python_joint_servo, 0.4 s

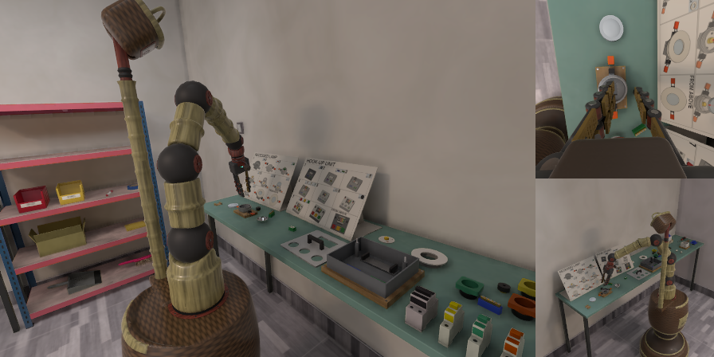R joints -44 1 27 92 -1 43 -46, 474 423 125, 23 20 -95, 97 -2 23, 36. Torso joints 43. Base. Camera -177 -697 484, 57 79 -23, 80 -59 -7
arm.servo_j([-0.766, 0.011, 0.470, 1.598, -0.015, 0.751, -0.801])
arm.gripper.move(0.036)
torso.move(0.043)
base.move(0.000, 0.000, 0.000)

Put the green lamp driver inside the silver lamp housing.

arm.servo_j([-0.624, -0.279, 0.557, 1.881, -0.059, 0.418, -0.942])
